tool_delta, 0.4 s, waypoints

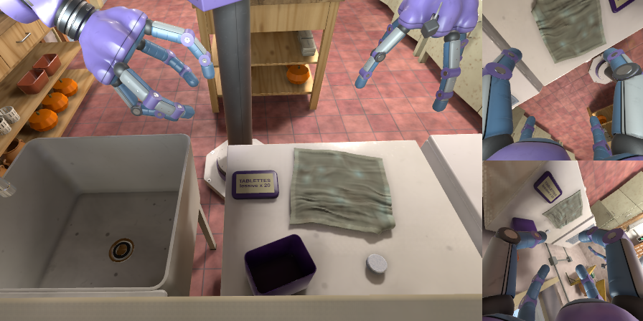R -112 301 412, 73 68 -5, 68 -72 14, 91, tips 0 -55 179, 55 0 179, 0 55 179, -55 0 179. L 357 361 537, 0 100 0, -98 0 -21, 195, tips 0 110 179, 110 0 179, 0 -110 179, -110 0 179. Camera 643, -3 77 64, 100 4 0

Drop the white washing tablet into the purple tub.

R434513565450478512501i500500500m500500500r500500500 L500500500
